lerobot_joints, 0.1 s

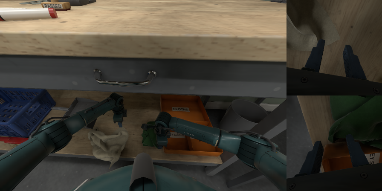R joints 44 25 -77 88 -131 81 -29, 405 -88 70, -1 0 -100, 100 1 -1, 42. L joints 51 13 -66 50 53 -76 -58, 541 143 61, -1 1 -100, 100 -1 -1, 34. Torso joints 14. Base. Head 0 43. Camera 112 0 701, 73 0 -68, 0 -100 0
{"right_j1.pos": 43.9, "right_j2.pos": 24.6, "right_j3.pos": -76.9, "right_j4.pos": 88.1, "right_j5.pos": -130.9, "right_j6.pos": 81.2, "right_j7.pos": -28.9, "right_grip.pos": 38, "left_j1.pos": 51.0, "left_j2.pos": 13.5, "left_j3.pos": -65.7, "left_j4.pos": 49.6, "left_j5.pos": 52.6, "left_j6.pos": -75.9, "left_j7.pos": -57.6, "left_grip.pos": 31, "t1.pos": 14.4, "forward.pos": 0.0, "left.pos": 0.0, "turn_left.pos": 0.0, "pan.pos": 0.0, "tilt.pos": 43.1}

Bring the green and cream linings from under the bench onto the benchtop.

{"right_j1.pos": 43.4, "right_j2.pos": 24.5, "right_j3.pos": -77.2, "right_j4.pos": 87.3, "right_j5.pos": -131.4, "right_j6.pos": 80.1, "right_j7.pos": -29.2, "right_grip.pos": 38, "left_j1.pos": 50.7, "left_j2.pos": 12.0, "left_j3.pos": -65.8, "left_j4.pos": 46.4, "left_j5.pos": 52.3, "left_j6.pos": -74.0, "left_j7.pos": -58.8, "left_grip.pos": 31, "t1.pos": 14.5, "forward.pos": -0.1, "left.pos": 0.0, "turn_left.pos": 0.0, "pan.pos": 0.0, "tilt.pos": 43.1}
